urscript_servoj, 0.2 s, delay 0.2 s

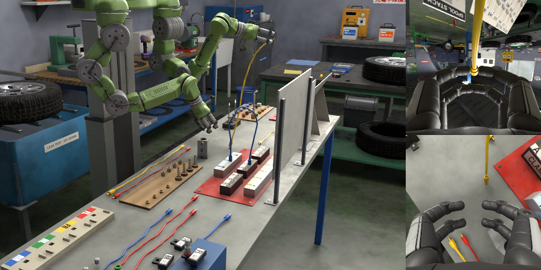R joints -43 -40 63 86 36 -98 107, 357 96 93, 26 37 -89, 83 -56 1, 27, tips 18 -22 131, 18 22 131, -18 22 131, -18 -21 131. L joints -11 -15 77 87 -19 -104 -33, 562 304 496, 71 66 -26, -68 73 0, 9, tips 19 14 130, 18 -12 130, -18 -6 129, -18 5 129. Torso joints 804. Base. Camera 1174 -1549 720, -43 84 -34, 89 46 1
servoj([-0.7556, -0.7000, 1.0912, 1.4985, 0.6209, -1.7140, 1.8751]) # right
rq_move(200) # right
set_thumb([0.018, -0.022, 0.131]) # right
set_index([0.018, 0.022, 0.131]) # right
set_middle([-0.018, 0.022, 0.131]) # right
set_ring([-0.018, -0.021, 0.131]) # right
servoj([-0.1931, -0.2644, 1.3519, 1.5172, -0.3307, -1.8140, -0.5736]) # left
rq_move(236) # left
set_thumb([0.019, 0.014, 0.130]) # left
set_index([0.018, -0.012, 0.130]) # left
set_middle([-0.018, -0.006, 0.129]) # left
set_ring([-0.018, 0.005, 0.129]) # left
set_torso([0.804])
set_base([0.000, 0.000, 0.0000])

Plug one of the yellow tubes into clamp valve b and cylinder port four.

servoj([-0.6618, -0.5593, 1.0628, 1.3422, 0.7234, -1.7816, 1.6815]) # right
set_thumb([0.018, -0.022, 0.130]) # right
set_index([0.018, 0.021, 0.131]) # right
set_middle([-0.018, 0.023, 0.131]) # right
servoj([-0.1920, -0.2622, 1.3513, 1.5142, -0.3297, -1.8137, -0.5732]) # left
rq_move(255) # left
set_thumb([0.019, 0.005, 0.125]) # left
set_index([0.019, 0.001, 0.122]) # left
set_middle([-0.018, 0.005, 0.122]) # left
set_ring([-0.018, -0.007, 0.121]) # left
set_base([0.000, 0.000, 0.0001])
